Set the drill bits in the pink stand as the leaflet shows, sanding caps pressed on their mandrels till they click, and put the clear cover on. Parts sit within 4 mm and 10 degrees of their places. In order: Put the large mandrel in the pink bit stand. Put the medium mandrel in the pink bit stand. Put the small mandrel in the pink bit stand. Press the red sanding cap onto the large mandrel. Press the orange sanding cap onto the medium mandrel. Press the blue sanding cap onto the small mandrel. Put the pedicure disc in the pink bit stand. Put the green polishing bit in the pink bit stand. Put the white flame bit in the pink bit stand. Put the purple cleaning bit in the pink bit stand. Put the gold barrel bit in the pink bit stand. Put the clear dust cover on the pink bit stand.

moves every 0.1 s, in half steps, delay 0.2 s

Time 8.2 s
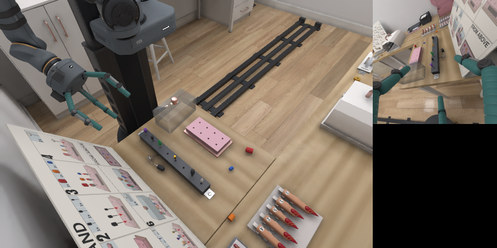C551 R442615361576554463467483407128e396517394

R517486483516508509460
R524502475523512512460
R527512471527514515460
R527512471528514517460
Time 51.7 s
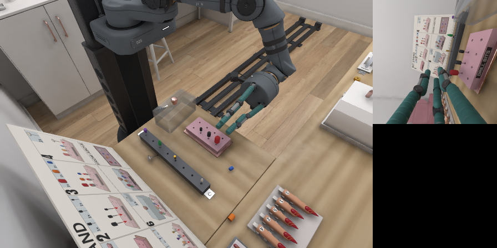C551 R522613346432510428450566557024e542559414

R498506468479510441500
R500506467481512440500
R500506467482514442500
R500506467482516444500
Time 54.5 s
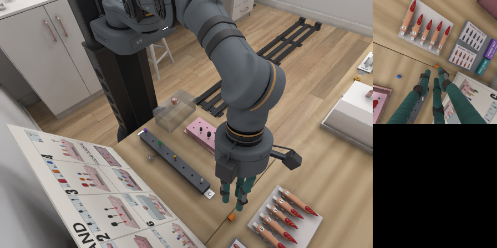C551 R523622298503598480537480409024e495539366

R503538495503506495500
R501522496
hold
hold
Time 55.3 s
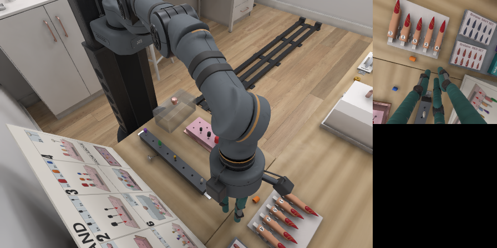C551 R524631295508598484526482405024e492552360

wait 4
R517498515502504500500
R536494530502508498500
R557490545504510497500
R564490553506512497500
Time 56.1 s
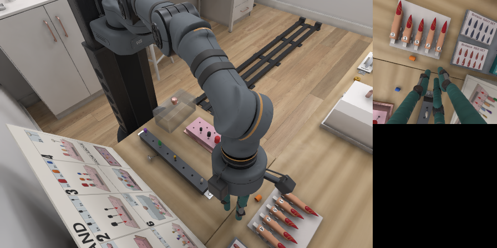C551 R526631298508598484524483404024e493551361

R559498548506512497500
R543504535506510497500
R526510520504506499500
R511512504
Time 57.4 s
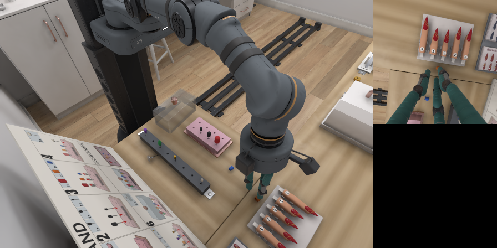C551 R541633310510599488514487402024e503549368

R500506498
R500504500
R500502500
R502502500
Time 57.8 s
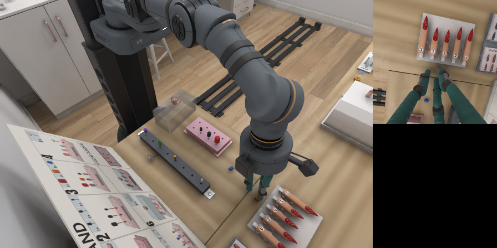C551 R541634309510599488514487402024e503550367

R500504498
R500500500
hold
hold
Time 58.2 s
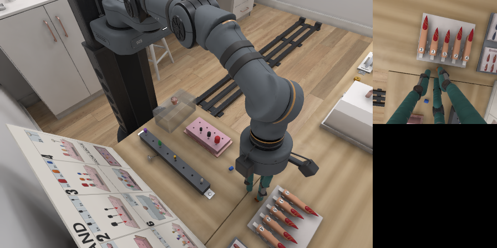C551 R541634309510599488514486402024e503551367

hold
hold
hold
hold
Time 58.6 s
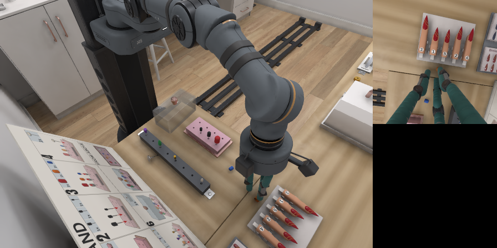C551 R541634309510599488514486402024e503551367

R498502502
R495502507
R492504510
R492506510
R492506510
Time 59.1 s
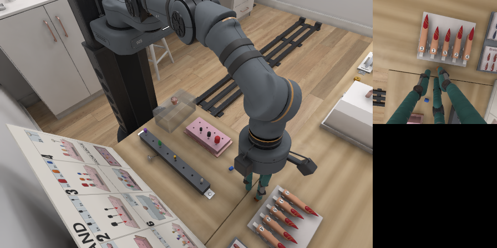C551 R540634310510599488514486402024e503549368

R494504509
R492504512502500502500
R492506512
R494506509
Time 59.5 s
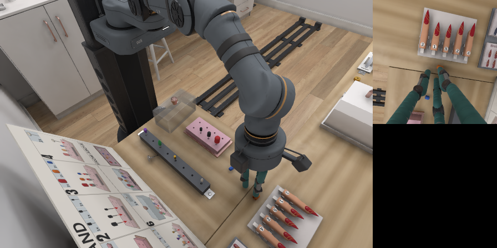C551 R539635312510599487514486402024e503545370

R494504509
hold
R499504504
hold
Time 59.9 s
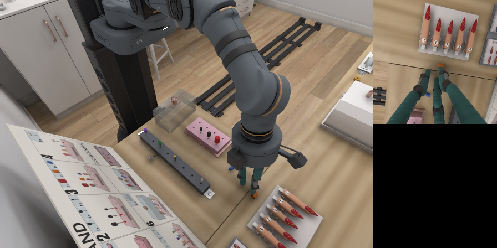C551 R537635314510599488514486402024e502542371

hold
R502492500500498502500
R505482495
R512482486499500504500
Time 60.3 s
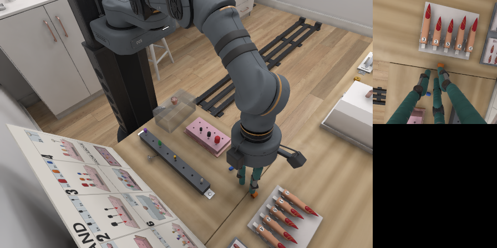C551 R537635314509599488514487402024e502542371

R518492478497502507500
R519500482497502507500
R512502488497500505500
R505500493498500502500
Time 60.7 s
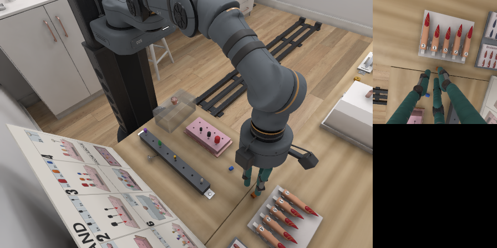C551 R540632311506599486515486402024e504546370

hold
hold
hold
R500510498
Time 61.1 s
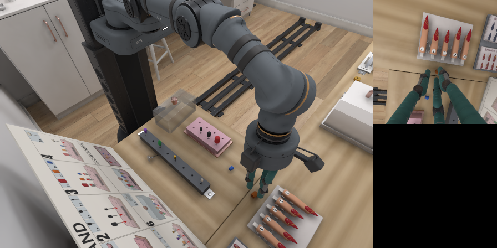C551 R541632310504599486515485402024e505551369

R499520496498500498500
R501522496
R502512498
R502506498
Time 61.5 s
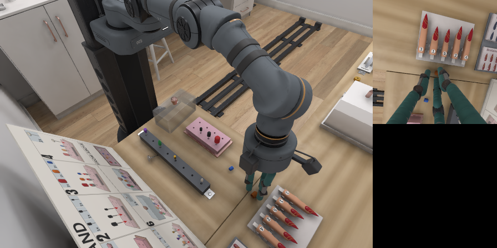C551 R541635309504599485515484402024e505552369

hold
hold
hold
R500500500500500500484
hold
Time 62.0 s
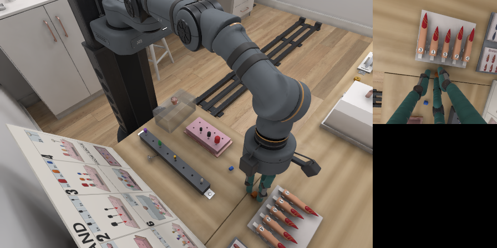C551 R541636309505599485515484402024e505553368

hold
hold
hold
hold
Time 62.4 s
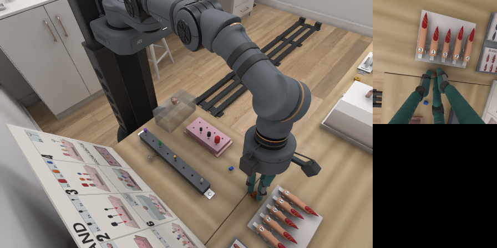C551 R541636309505599485515484402017e505553368

hold
hold
R500488500
R500468500
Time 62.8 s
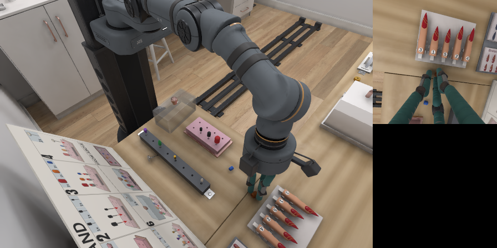C551 R541636309505599485515484402016e505553368

R497450505497490505500
R490442514490472512500
R488450523485458519500
R487470527482450526500
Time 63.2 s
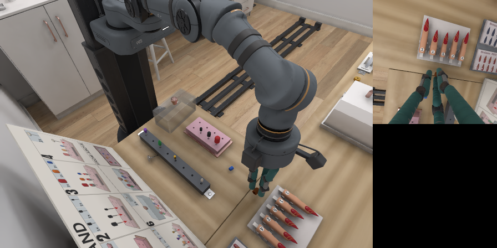C551 R541628309504598483521482404016e505548369

R484488525481446530500
R482496524483446531500
R482494526486446533500
R482492526486448535500
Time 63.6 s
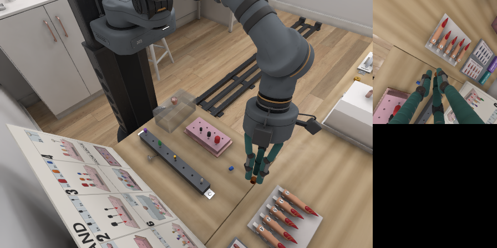C551 R538623315495595469559477422016e508531380

R485492527486448537500
R485494527487450539500
R484494525489452541500
R484492523492452544500
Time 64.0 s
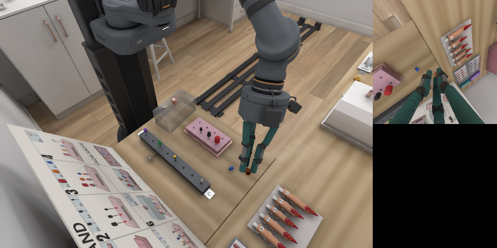C551 R534621320487588455589490455016e511524390

R484492523492454546500
R484492525492456546500
R484492525492458548500
R484492525495460550500
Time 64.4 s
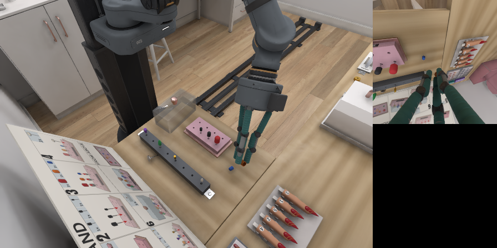C551 R530619325479579442598518490016e515521398

R484494525497462551500
R484494525497462551500
R484492525497464553500
R484490525500468555500
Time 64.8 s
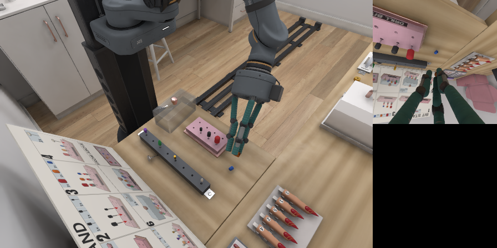C551 R527618331472567432583553518016e520521405

R485492527500470557500
R484494525500472557500
R484492525502472559500
R485492527504476558500
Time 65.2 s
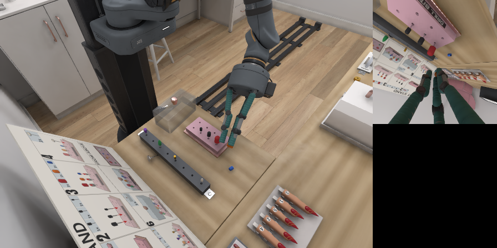C551 R523616336465553423547581534016e525524410

R485492527505478560500
R484490525503480560500
R484490525505482560500
R485492527505486562500
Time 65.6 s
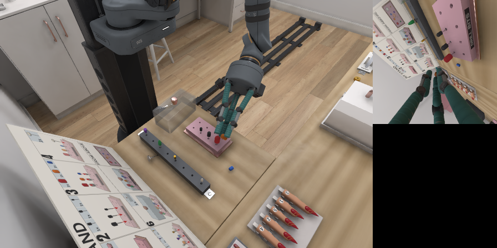C551 R520614341461540417506591541016e531529414

R485492527507488564500
R484492525507490564500
R484498525507492562500
R486508525508496557500
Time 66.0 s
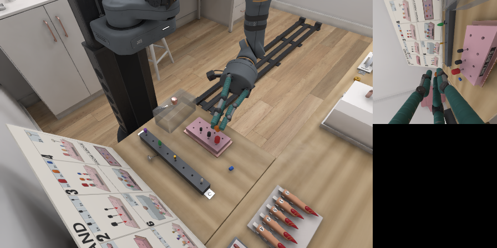C551 R516611348456521413454578543016e537537417

R489522520506498546500
R492538512503498530500
R497538505502498514500
R498528500
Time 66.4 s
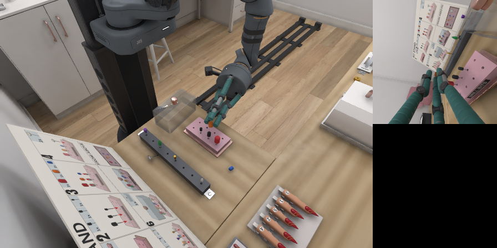C551 R513614353453507412427552543016e542549420

R500516500
hold
hold
hold
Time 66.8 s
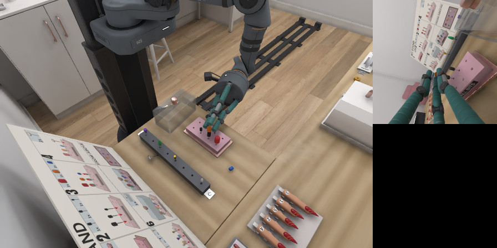C551 R513620353453506412425549543016e543556419

R500502500
R500508502
R500510502
R502510500
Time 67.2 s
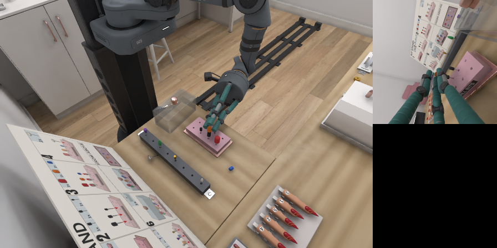C551 R513620353453506412425549543016e543556419

R502510500
R500512500
R498512498
R498512498
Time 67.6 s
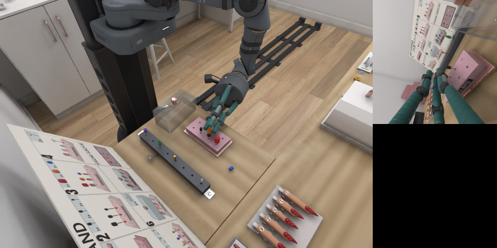C551 R513623353453506412425549543016e543559420

R500510498
R500510498
R500510500
R500508500
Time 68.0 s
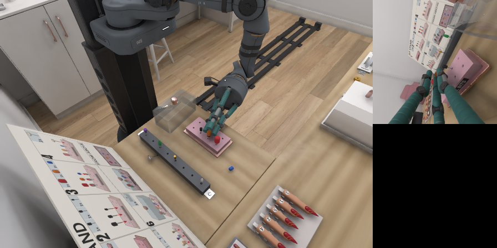C551 R513625353453506412425549543016e543561419

R500508500
R500512500
hold
R502502498500500500500
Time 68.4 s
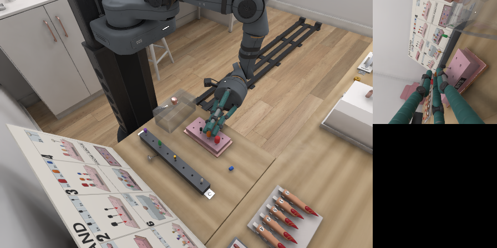C551 R513626353453505412425550543016e543563419

R502502498504500499500
R500502498504500499500
hold
R500502500
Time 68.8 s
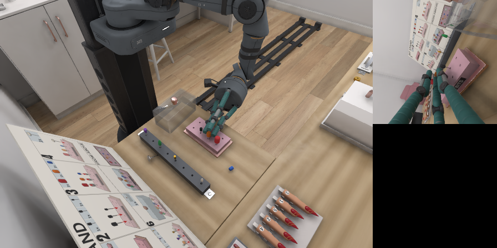C551 R513626353453505412425550543016e544564419

hold
R500502500502500500510
R500502500502500500504
hold
hold
